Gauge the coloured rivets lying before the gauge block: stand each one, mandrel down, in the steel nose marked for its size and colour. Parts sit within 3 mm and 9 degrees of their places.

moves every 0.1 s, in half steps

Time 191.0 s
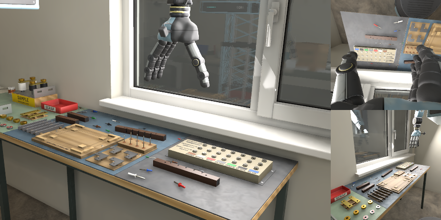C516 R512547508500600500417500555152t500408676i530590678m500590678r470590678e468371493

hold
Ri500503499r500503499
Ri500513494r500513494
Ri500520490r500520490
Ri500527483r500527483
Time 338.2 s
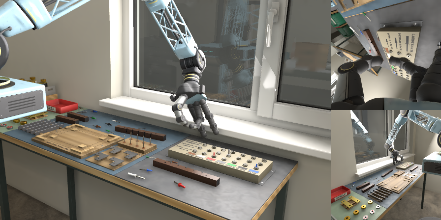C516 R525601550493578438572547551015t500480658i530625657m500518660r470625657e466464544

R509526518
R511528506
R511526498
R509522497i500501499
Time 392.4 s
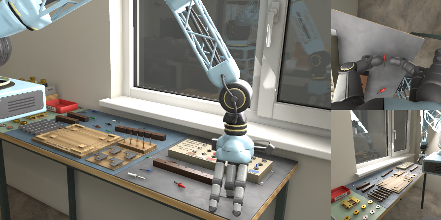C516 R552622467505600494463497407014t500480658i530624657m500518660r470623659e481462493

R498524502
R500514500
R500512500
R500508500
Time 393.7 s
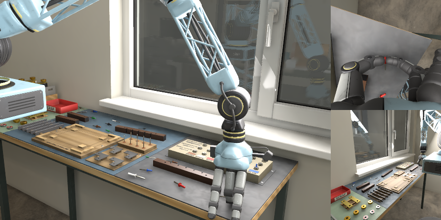C516 R552626467506600495463497407001t500485658i530624657m500509660r470623659e483464493

hold
Rt500499500m500499500
Rt500500499i500499501m500497498r500501499
Rt500501499i500494505m500495497r500498502
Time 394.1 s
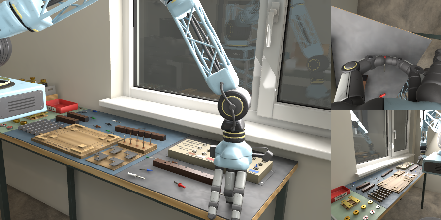C516 R552626467506600494463497407000t500487657i530624657m500508660r470623659e483464493

R500500500i500493506r500496504
R500494500t500502499i500492506r500495504
R500486500t500503499i500492506m500495498r500495504
R500476500i500492506m500494497r500494505
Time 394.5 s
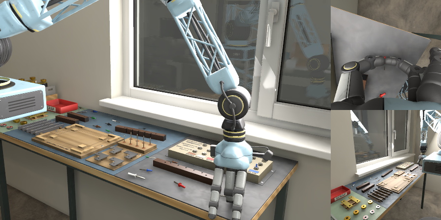C516 R552625467505600494463497407000t500487657i530615664m500507659r470617663e482463493

R500472500t500504498i500492505m500494497r500492506
R500480500i500492505r500493505
Ri500492505
Ri500492505r500496502
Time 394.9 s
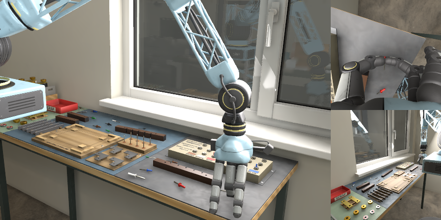C516 R552621467506600494463497407000t500487657i530605671m500507659r470609669e481461493

Ri500492504r500496502
Ri500493503r500495503
R501492508500498500500i500495502r500494503
R502480525500496498500
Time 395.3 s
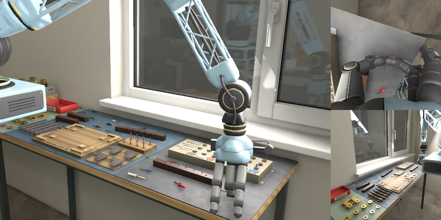C516 R552621467505600494464497407000t500487657i530597675m500507659r470603673e481461494

R505468550501494496500t500505498i500498501r500496502
R507462574501490496500r500495502
R509462595500486488500
R509464609499484473500
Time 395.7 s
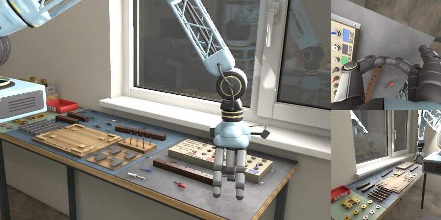C516 R554614481510599495470499405000t500487658i530595676m500507660r470597675e476455501

R508466617497484459500m500493496r500498501
R507468619495486450500
R508474613491486446500
R507480607489486445500
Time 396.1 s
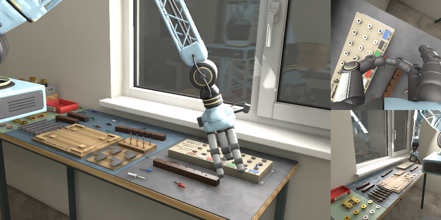C516 R556607504541591494480503402000t500487658i530595676m500507660r470595676e467446513

R505486598487486445500e472510603
R504488590485488447500e481528606
R505494584483490446500e487546609
R504500568481492450500e493562608
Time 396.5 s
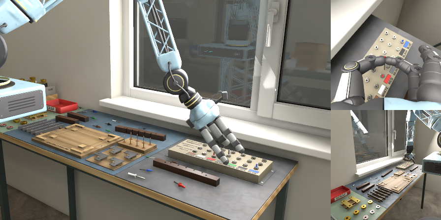C516 R558604523571570492490499401000t500487658i530595676m500507660r470595676e462450533

R502506555482494454500
R502508535484496463500
R501512518489498472500
R503508505493500484500
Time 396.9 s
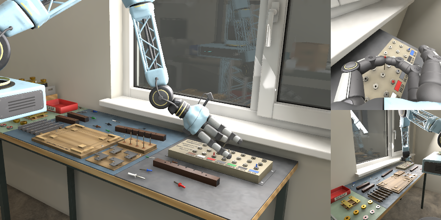C516 R559605531587549488492490401000t500487658i530595676m500507660r470595676e462462549

R502504502497500493500
hold
hold
hold
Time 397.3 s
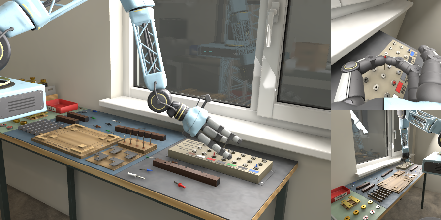C516 R559606532588546488492489401000t500487658i530595676m500507660r470595676e462464551

hold
R487504502501502504500
R477510504501502508500
R481510503
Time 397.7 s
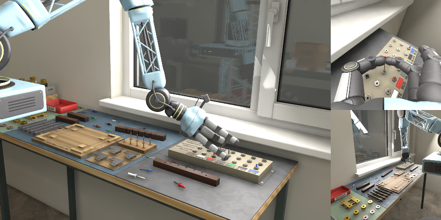C516 R556607532586549487491490401000t500487658i530595676m500507660r470595676e461463551

R494512501499500504500
R502512498
R502510498
R502506498
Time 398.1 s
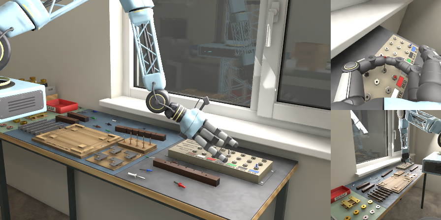C516 R556609532586550487491489401000t500487658i530595676m500507660r470595676e462465551

R502506500
R498506500
R494506499
R490502500
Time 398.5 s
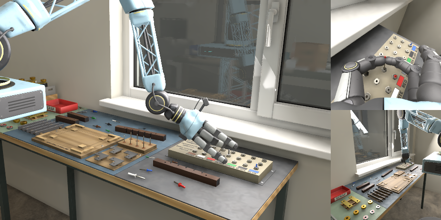C516 R556610532586550487491489401000t500487658i530595676m500507660r470595676e462465551

R486500500
R484498499
R482498499
R482500499
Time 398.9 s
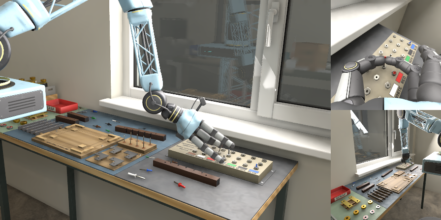C516 R553610531586550487491489401000t500487659i530595676m500507660r470595676e461464551

R484500499
R490500500t500506496m500493497
R496500499
hold
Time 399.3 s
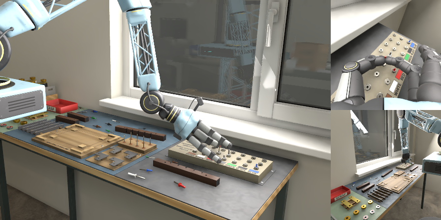C516 R551610531586550487491489401000t500487658i530595676m500507661r470595676e461464552

hold
hold
R500506500r500499500
R500512500t500504497i500501500m500496498r500501499
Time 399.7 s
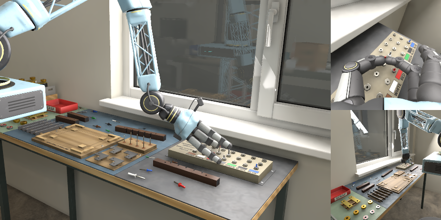C516 R551610531586550487491489401000t500487658i530595676m500507661r470594676e461464552

R500516500i500505498r500506497
R500512500i500508496r500509496
R500508500i500508496r500508496
Ri500507496r500506497
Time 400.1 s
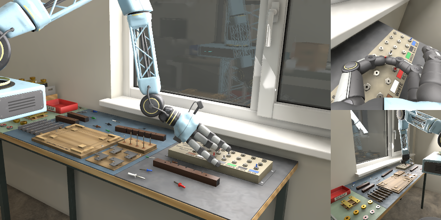C516 R551613531586550487491489401000t500487658i530603672m500508661r470603672e462467552

hold
hold
R500502500t500502499i500501500m500498499
Rt500501500i500498501m500499500r500498501
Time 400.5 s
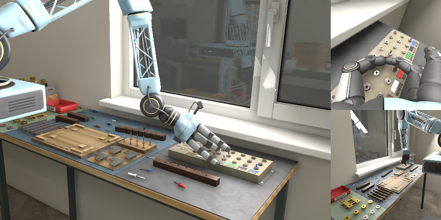C516 R551613531586550487491489401000t500487658i530607670m500508661r470606671e462467552

Rt500499500m500501500
Rt500496500i500507495m500505500r500508495
Rt500493500i500514491m500508499r500514490
Rt500493500i500516489m500509500r500515489
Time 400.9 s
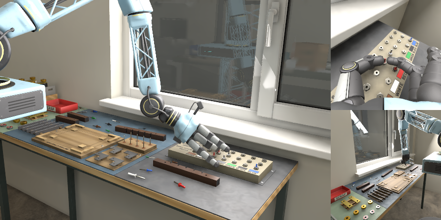C516 R551613531586550487491489401007t500482658i530615665m500513660r470614665e462467553

R498492500i500511492m500506500r500511491
R496482501t500499500i500507494m500503500r500507495
R493468503r500504497
R493462505r500502498
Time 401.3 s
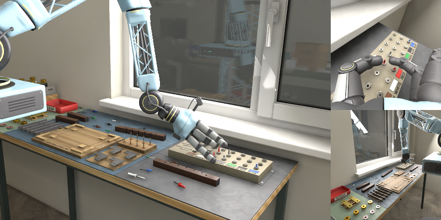C516 R550609532586550487491489401014t500480658i530622660m500517660r470624658e461464552

R495470503i500504497
hold
Ri500502498r500503497
Rr500503497
Rr500503497
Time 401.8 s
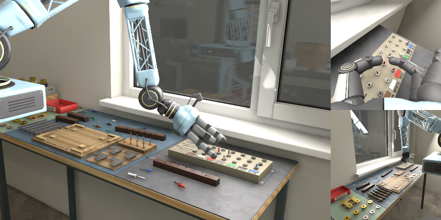C516 R550606532586550487491489401014t500480658i530625657m500518660r470618662e459461551

R494496497501498506500r500503497
R483488491503496517500r500503497
R461482479503494529500
R433486468501490539500
